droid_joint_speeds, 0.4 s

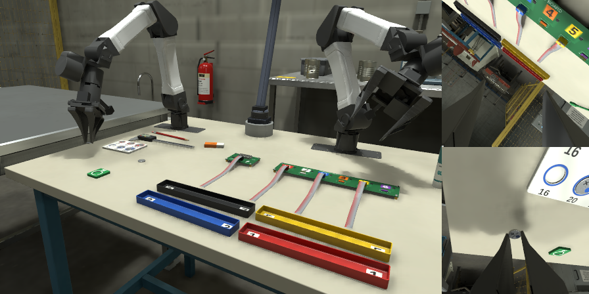R joints -14 10 114 32 75 -38, 426 -373 42, 45 15 -88, -44 89 -8, 15. L joints -47 -29 138 42 33 -23, 291 350 135, 79 -38 -48, 12 86 -49, 75. Camera 1052 342 304, -86 -40 -31, -43 90 1

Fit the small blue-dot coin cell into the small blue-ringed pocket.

[0.07, -0.61, 0.80, -0.58, 0.38, 1.13, 0.81, 0.00, 0.00, 0.00, 0.00, 0.00, 0.00, 0.00]
